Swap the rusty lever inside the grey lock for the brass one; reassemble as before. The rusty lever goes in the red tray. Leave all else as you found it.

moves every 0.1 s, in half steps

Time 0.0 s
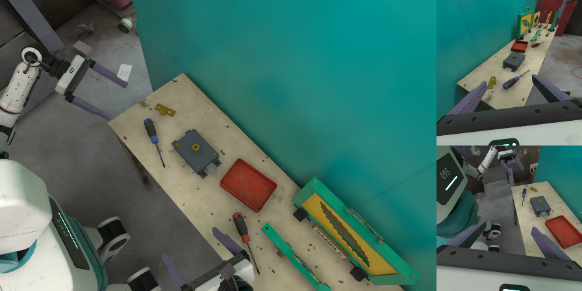C565 R491703279451565558585521548128e501699181 L426724394582552475477489403128e330735367

hold
R500496500 L500496500
R500482500e500482500 L500482500e500482500
R500466500e500464500 L500466500e500464500
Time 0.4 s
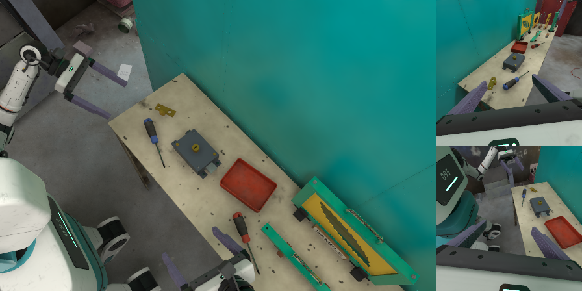C565 R491700279450565558585522548128e501698181 L426721394582552475477489403128e330733368

R500452500e501456501 L500452500e500454503
R500450500e504458504 L500450500e501454504
R500454500e503458503 L500454500e500456503
R500458500e500460500 L500460500e500460500
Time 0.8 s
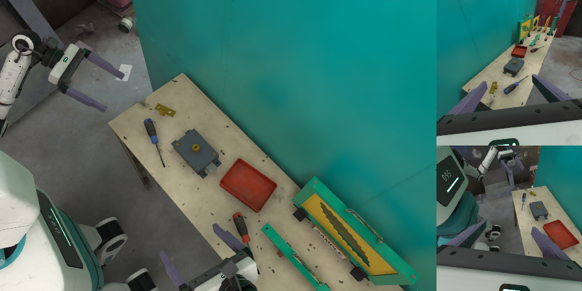C565 R491690279451565558585521548128e502689182 L426711394582552475477489403128e330723368

R500462500e499460499 L500462500e500462500
R500464500e499462499 L500462500e501462499
R500470500e496462496 L500470500e500466494
Re496474496 L500486500e499480493
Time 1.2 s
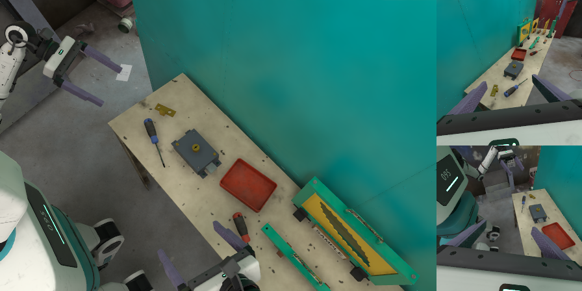C565 R491682279451565558585521548128e501680181 L426703394582552475477489403128e330715368

R500498500
hold
hold
hold
hold
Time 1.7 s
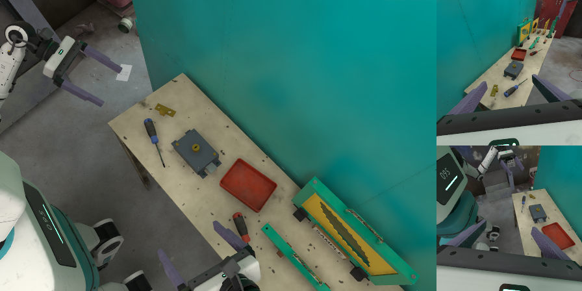C565 R491683279451565558585521548128e501679181 L426704394582552475477489403128e330714367

B508500507
B523500519
B538501532
L503504503 B548502540
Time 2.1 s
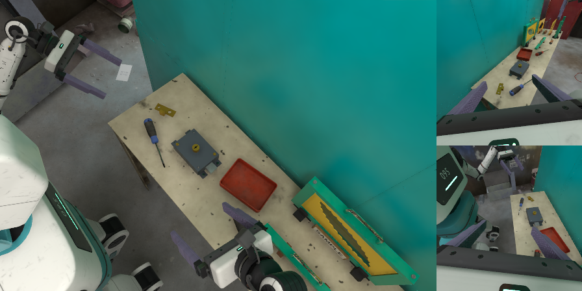C565 R499683293447565555581521554128e512679192 L426704403583552481484489402128e331714369

L499502501 B551502542
R499500501 B546502538
B534501528
B518500515
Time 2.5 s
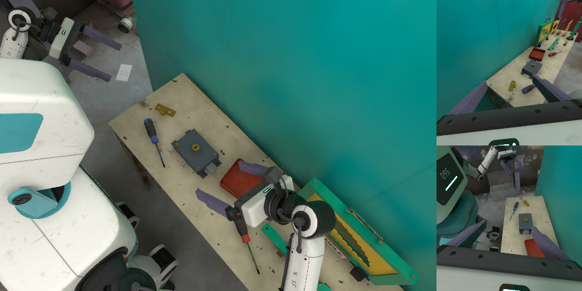C565 R509683316441565548575522562128e534679219 L425704418585552489494489401128e335714375

R497496494 L500496497
hold
hold
hold
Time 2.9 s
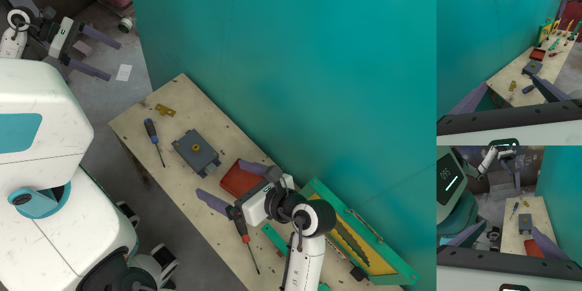C565 R508683315441565549575521562128e536679220 L425704418585552489494489401128e335714375

hold
hold
R504510496500502500460 L506500495499500501460
R509524489500504497460 L515502487494500503460
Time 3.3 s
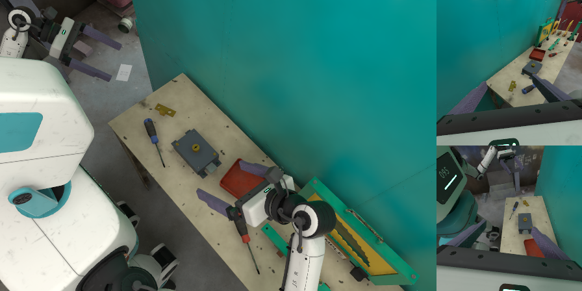C565 R509684315442565549576521561128e535679219 L426704417585552489494488401128e335714375

R518544481502506496460 L527502473490500507460
R525564474502508493500 L539502460485500511460
R532580466503512492460 L552504448479500513460
R536588462502514490460 L561506439474500516460
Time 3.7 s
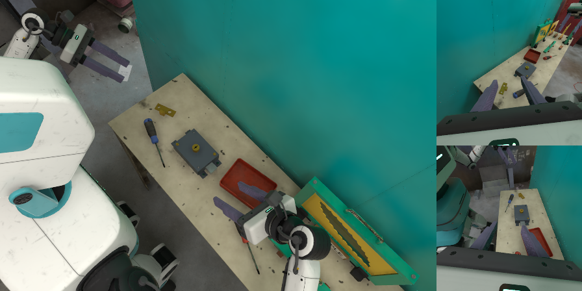C565 R515699309449567555581516556058e528672205 L436705407580557481496475403054e336711379

R537594461502514490467 L566504435474500516479
R537596461502514490500 L567504434474498516500e530476543
R539594460502514490500 L566504433474498516500e546486542
R539592460502514490500 L566502433474500516500e560494540
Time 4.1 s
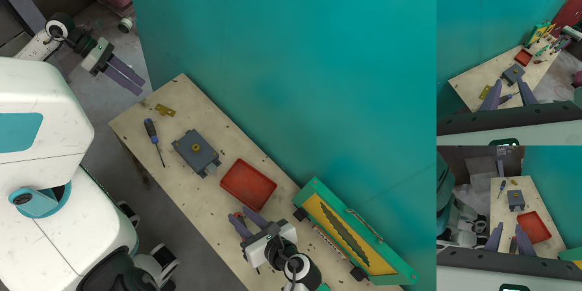C565 R523720300460569560588509547036e519654195 L450706393572563470501456410044e342705389

R539594460502514490500 L567502434472500517500e570502536
R539594460502514490500 L566504435474500516500e578508530
R534584464502512490500 L558502442477500513500
R529570469500510492500 L546500453482500510500
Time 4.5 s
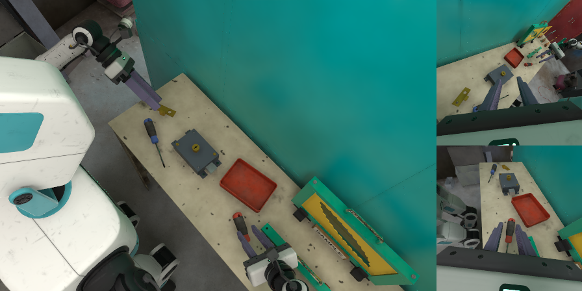C565 R531739292471570565592503539036e518652194 L464706380564564458507441420044e358706395

R520550477499508493500 L530500468487500506500
R512532486 L518500481493500504500
R506514495500502497500 L507500493
hold
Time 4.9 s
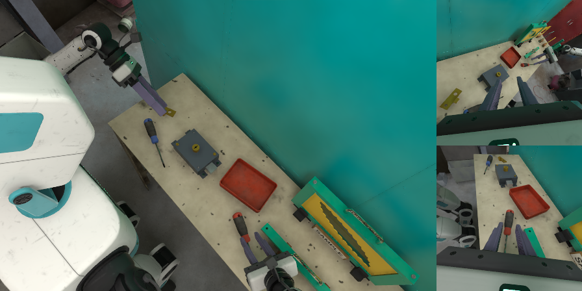C565 R534745289475571566593500536036e518653194 L467707376562564455509437423044e364707396

L500500500
hold
hold
hold
R497512503
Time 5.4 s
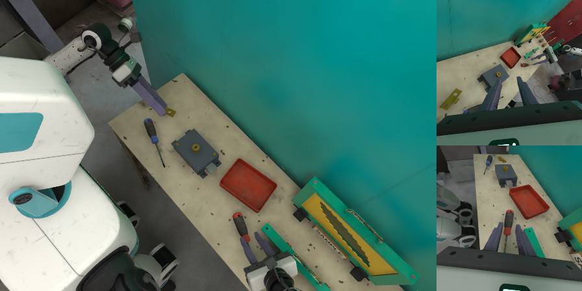C565 R534745289475571566593500536036e518653194 L467707376563564455509437423044e364707396

R495524507
R494540511
R495550512500502500500
R495548507
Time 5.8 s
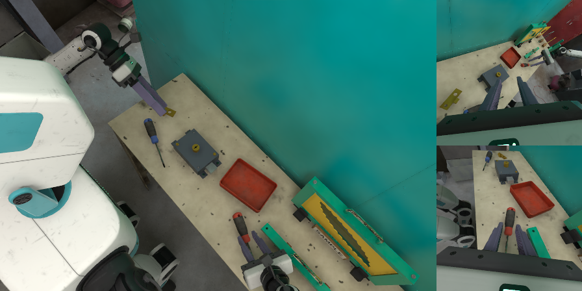C565 R532752291475571566593500536036e521659195 L467707376563564455509437423044e364707396

R499536501
R500522500
R500512500
hold
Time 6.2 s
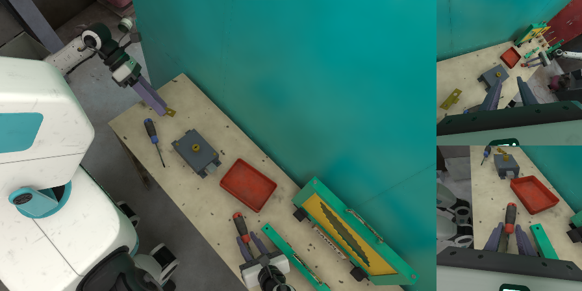C565 R532759292475571566594500535036e522663196 L467707376563564455509437423044e364707396

hold
R500500500500500500464
hold
hold
hold
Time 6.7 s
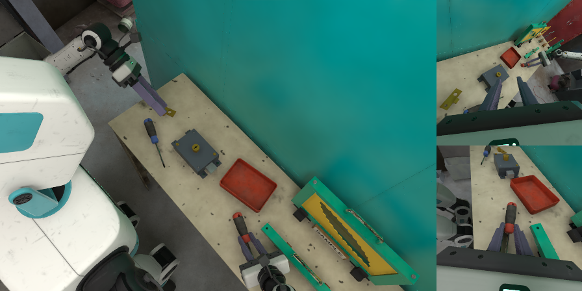C565 R532759292475571566594500535026e522663196 L467707376563564455509437423044e364707396

hold
hold
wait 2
R500494500 L509500492496500501500
R500486500 L519500480491500505500
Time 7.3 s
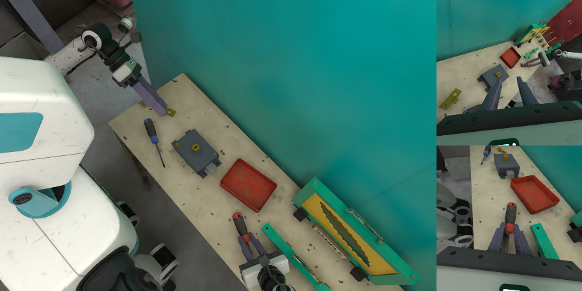C565 R532759292475571566594500535025e522663196 L468707375562563454509436423044e365707396

R501474501 L537500464485500511500
R498462504501500501500 L552502448479498513500
R492450512506498503500 L564502434474498516500
R485442525510494508500 L573500426471500518500
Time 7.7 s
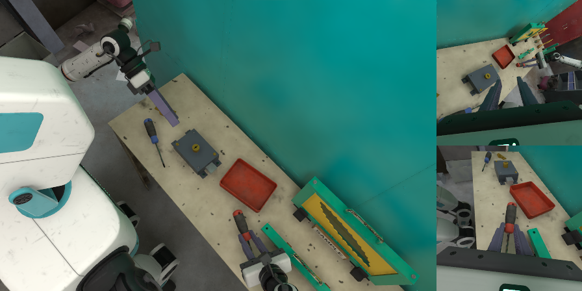C565 R531751293474569567594500535025e520658195 L478707364557562445516427434044e379709397

R475438541515492511500 L579500423469500520500e599512481
R464438556521490514500 L578500425469498520500e594512472
R458438567525488515500 L569500430472498517500
R455438573526486517500 L558500442477498513500
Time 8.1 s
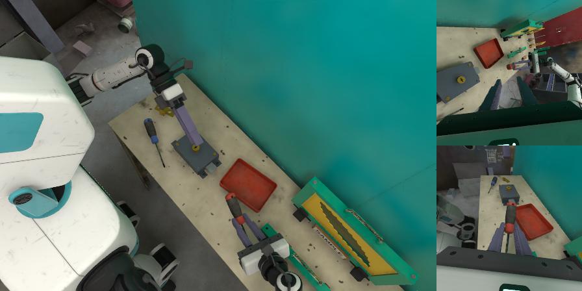C565 R524737304463557573590504543025e521661196 L495707348548556432528417452044e399710392

R455438573526486517500 L542500460482498510500
R455440570526488517500 L525500474488500505500
R460446560523490514500 L512500489496500501500
R468456551519492512500 L503500497
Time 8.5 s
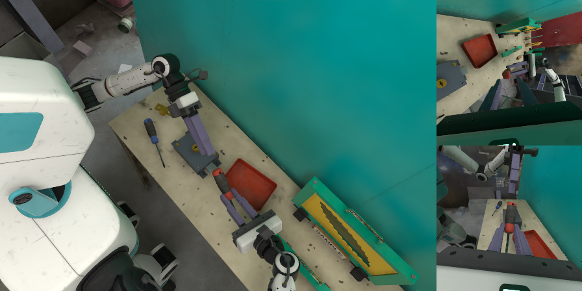C565 R515724319450537578585505552025e525672201 L501707341545552427532415459044e406710389

R478470536514494509500
R489482521508496506500
R497490508504498502500
hold
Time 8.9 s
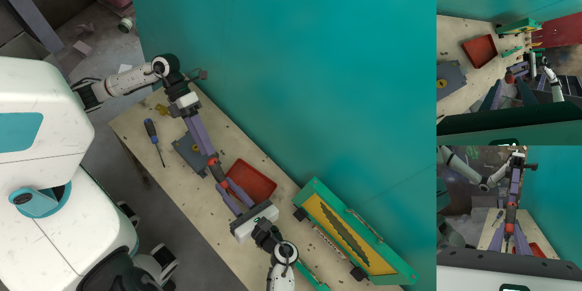C565 R512720325446529579583506555025e527676204 L501707342545552427532415459044e406710389

hold
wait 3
R499502499
hold
hold
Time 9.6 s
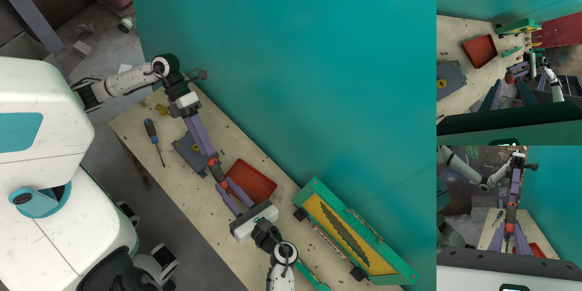C565 R511720325446529579583505555025e527676204 L501707342545552427532415459044e406710389

hold
L502502496
L505506490
L511512482
L515516475
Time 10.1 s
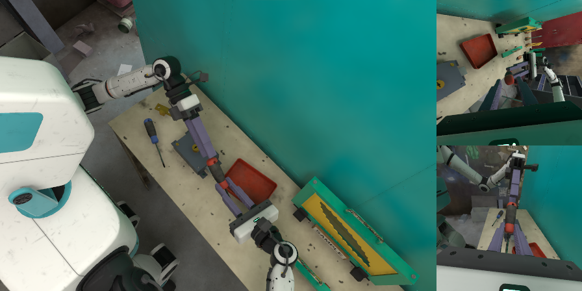C565 R511720325446529579583505555025e527676203 L502708339545552427532415459044e407711388

L517520471
L519520470
L517520471
L516520472
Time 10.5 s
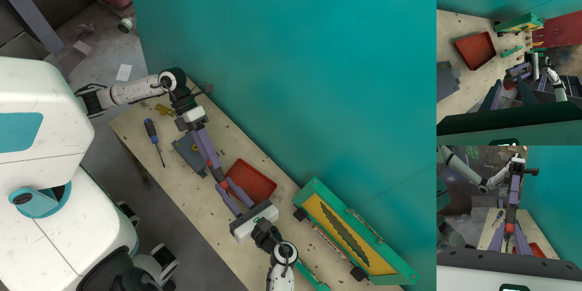C565 R511720325446529579583505555025e527676203 L506713333545552427532415459044e409713385

L512514481
L508508488
L503504494
hold
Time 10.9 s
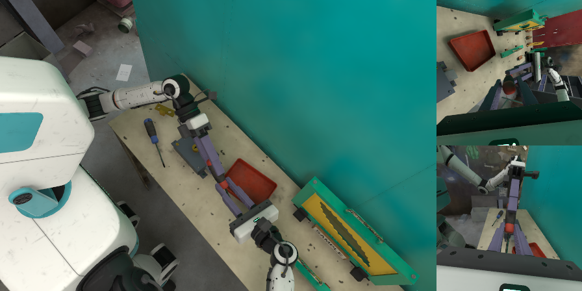C565 R511720325446529579583505555025e527676204 L508715330545552427532415459044e411714383

L500500500
L500500500501500501460
L500500500501500501460
L500498500500500500460
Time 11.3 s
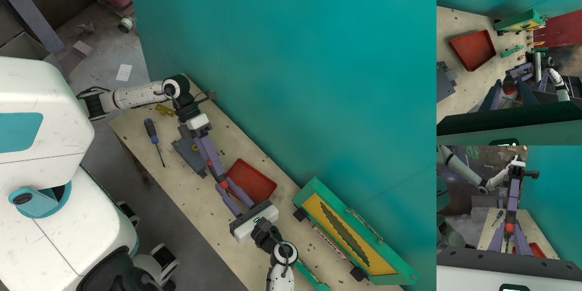C565 R511720325446529579583505555025e527676204 L508715330545552428533415459038e411713383

L500500500
L500500500500500500472
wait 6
R500500500500500500517
hold
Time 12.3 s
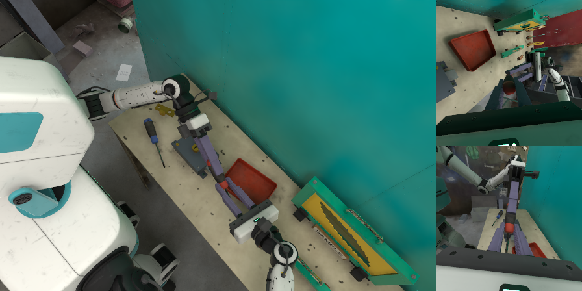C565 R511720325446529579583505555025e527676204 L508715330545552428533415459028e411713383

hold
hold
R502498496
R508496490
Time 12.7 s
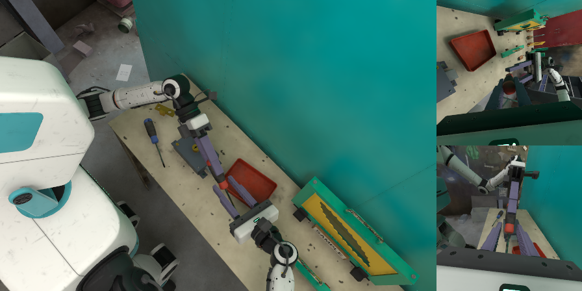C565 R512720324446529579583505555042e527676203 L508715330545553428533415459028e411713383

R512492481
R517488468499500501500
R513484467491500502500 L500498500500502500500
R500484470484498503500 L500498503501504499500
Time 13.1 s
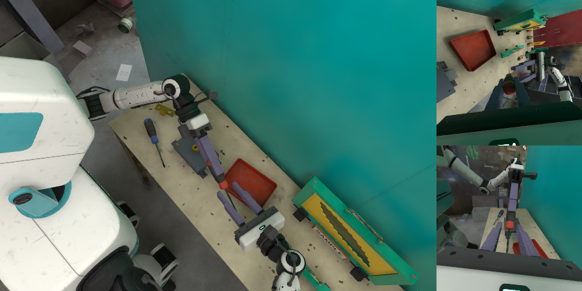C565 R514718319446530578583506555042e525670200 L508715330545553428533415459028e411713383

R483484481477498504500 L500498508507510499500
R466484493470498505500 L499498511513516499500
R455486500467498505500 L499496514519520497500
R453490505467498505500 L498496518521524497500
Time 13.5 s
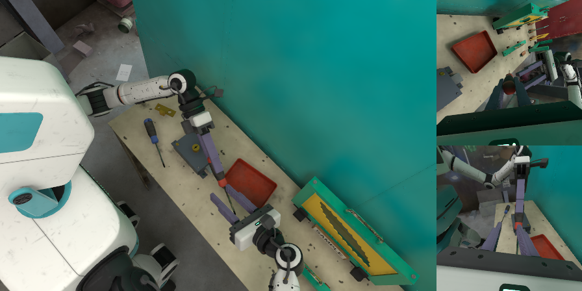C565 R508714316443544569582522553042e525667199 L508715332537559428526419448028e415708385

R454496509467502503500 L497496521524526497500
R460504515468508497500 L499496523524526497500
R463514522471512491500 L499496523524526497500
R466522531474516486500 L499496523523528496500
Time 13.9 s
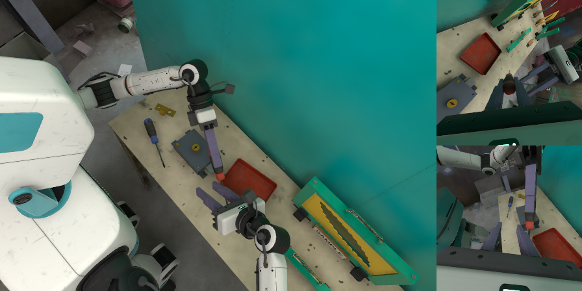C565 R499715319447561559585531543042e528673205 L508714337524570433512430430028e423698386

R470528535475520485500e528536555 L497496524523528496500
R471530537477520483500e532538571 L497496524524526497500
R471532537477520483500e532542587 L500496524524526497500
R474532537478522482500e529542603 L500496524524526497500
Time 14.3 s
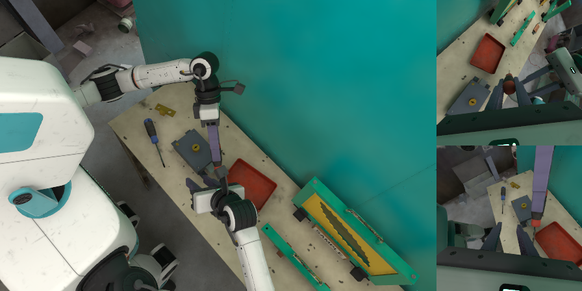C565 R492721327464577553593527525042e535682220 L507713342513581443494443418028e429688385

R479536540483524481500e523538603 L500494524524526497500
R483542544490524480500 L500494524524528497500e517452495
R490550549500524482500 L501494526524528497500e516446497
R498556558508524482500 L501494526523526496500e513446499
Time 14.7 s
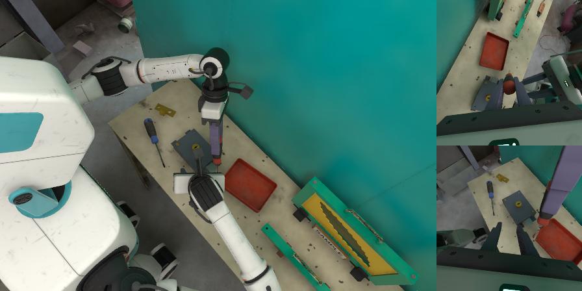C565 R488731337485585551599514507042e538691241 L507712348505590457475459412028e434677384

R503558557514524482500 L501494526523526496500e510454496
R503552551515520484500 L501494528524526497500e512456492
R504542540512516486500 L501494526524528497500e507452493
R503528527509510492500 L503494524524528497500
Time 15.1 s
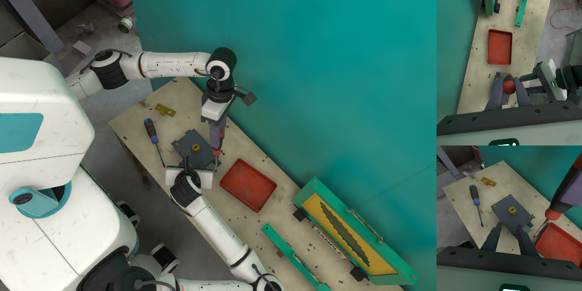C565 R488742348503580559600502492042e533702251 L508711354500596474456476413028e436667383

R502514514506506495500 L503492527523526496500
L503492527523526496500
L503492524523526496500
L503494521520524498500e500468494
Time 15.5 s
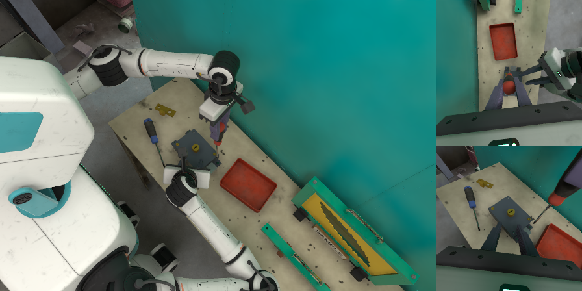C565 R489743350506579561599500490042e532704252 L508709359499599489441491420028e438661381

L502494517516518499500e497468497
L502496511510510499500
L501498504504506499500
hold
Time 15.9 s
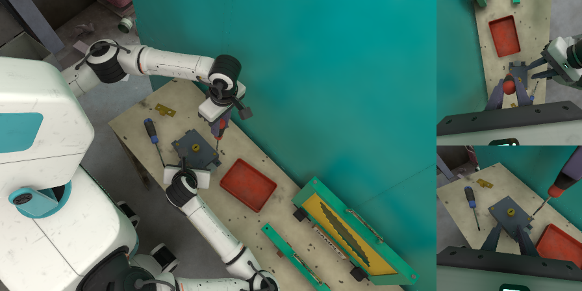C565 R489743350506579561599500490042e532704252 L509708362500600499431499428028e438657380

hold
L496504498500502500500
L492508497500504500500
L489510494500504500500
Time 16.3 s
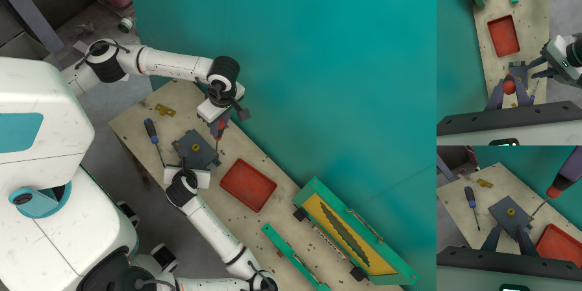C565 R489743350506579561599500490042e532704252 L508709362500600500430500429028e437658381

L490508492500512500500
L496506496500548500500
L500502500500584500500
L500502500500600500500
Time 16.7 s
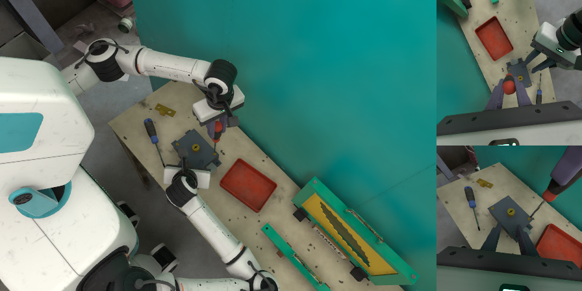C565 R489743350506579561599500490042e532704252 L507711361500600500414500449028e436658382

L500502500500602500500
L500502500500604500500
L500502500500604500500
L500502500500604500500
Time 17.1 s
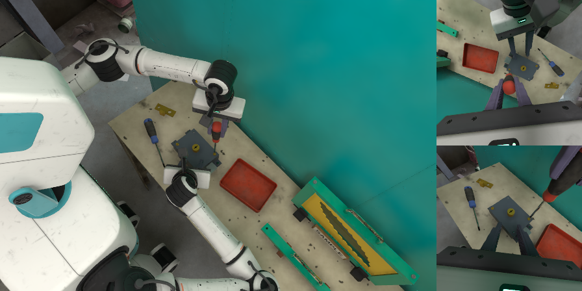C565 R489743350506579561599500490042e532704252 L507711361500600500406500533028e436658382

L500502500500604500500
L500502500500604500500
L500500500500596500500
L500500500500560500500
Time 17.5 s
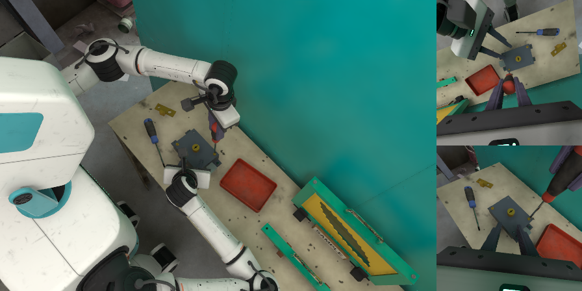C565 R489743350506579561599500490042e532704252 L507711361500600499455500589028e436658382

L499500499501522499500
hold
L500500500500500500500
hold
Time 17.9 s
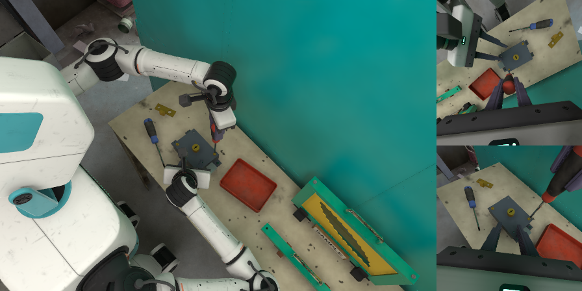C565 R489743350506579561599500490042e532704252 L507712361500600500464500593028e436658383

hold
hold
hold
L500504500
L499510499
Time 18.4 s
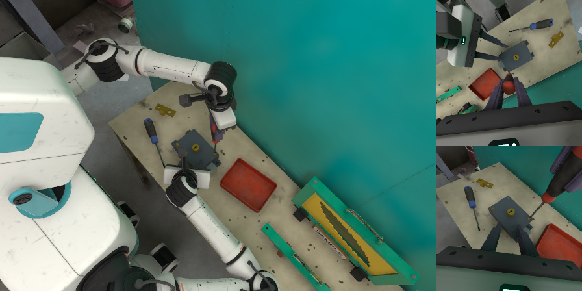C565 R489743350506579561599500490042e532704252 L507712360500600500464500593028e436658383

L499514499
L500514500500494500500
L500510500500462500500
L501506501500426500500
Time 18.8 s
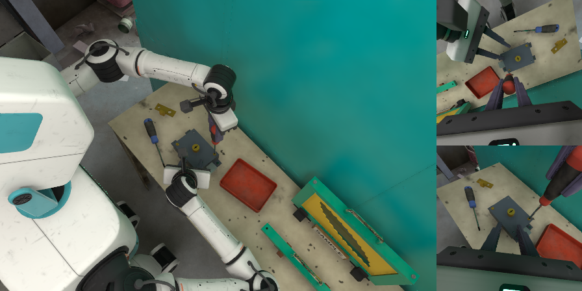C565 R489743350506579561599500490042e532704252 L506714360500600500446500584028e436660383

L501506501500410500500
L501506501500408500500
L500506500500408500500
L501506501500406500500
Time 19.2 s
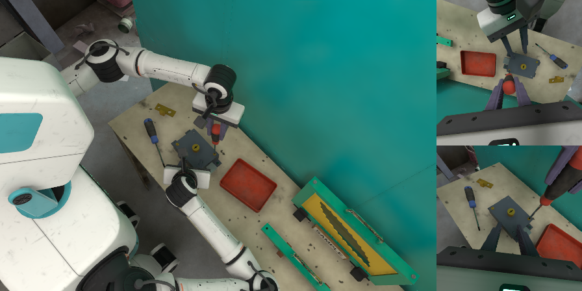C565 R489743350506579561599500490042e532704252 L507714360500600500405500531028e436659383

L501506501500406500500e500510500
L501506501500406500500
L500506500500406500500
L500506500500414500500
